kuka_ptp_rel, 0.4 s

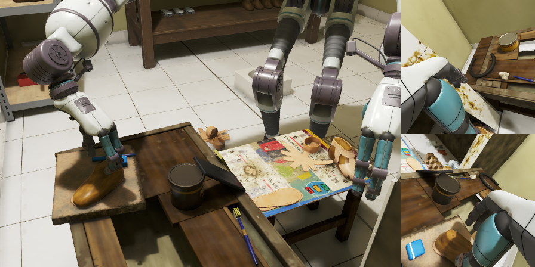R joints 90 41 -58 57 100 -65 -75, 861 -336 519, 1 0 -100, 28 96 0, 65, tips 21 15 153, 30 100 155, 5 101 155. L joints 56 17 -8 107 13 -86 12, 785 240 623, 0 0 -100, -100 0 0, 119, tips 21 13 152, 30 -130 154, 6 -130 154. Torso joints 252. Camera 1430 177 1072, -76 -34 -55, -40 92 0

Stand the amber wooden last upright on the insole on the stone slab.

R: PTP_REL {A1 0.25, A2 7.56, A3 -0.66, A4 14.44, A5 0.13, A6 0.23, A7 9.01}
R: GRIP(67.3)
L: PTP_REL {A1 0.09, A2 0.00, A3 -0.01, A4 -0.03, A5 0.01, A6 -0.06, A7 0.00}
